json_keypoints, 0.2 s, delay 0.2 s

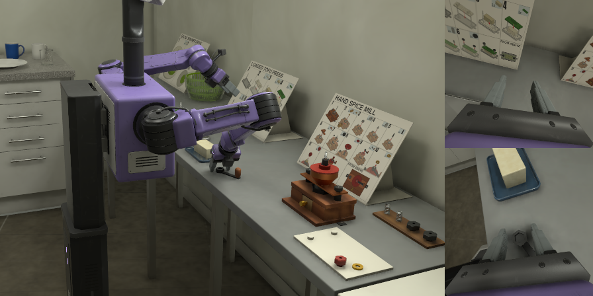R 400 174 19, 4 64 -77, 100 -6 0, 50. L 534 412 238, 73 10 -67, 14 -99 0, 52. Base. Camera -345 -1723 784, 35 88 -32, 93 -36 3
{"right": {"points": [395.5, 96.9, 111.1, 365.6, 176.0, 19.1, 435.2, 171.8, 19.3]}, "left": {"points": [445.6, 400.4, 318.7, 538.6, 377.0, 238.1, 528.6, 448.0, 237.9]}, "base": [0.0, 0.0, 0.000]}

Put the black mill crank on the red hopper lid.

{"right": {"points": [395.9, 97.1, 110.4, 382.4, 175.1, 18.4, 418.4, 172.9, 18.4]}, "left": {"points": [445.5, 400.3, 318.9, 538.5, 376.9, 238.4, 528.6, 447.9, 238.2]}}
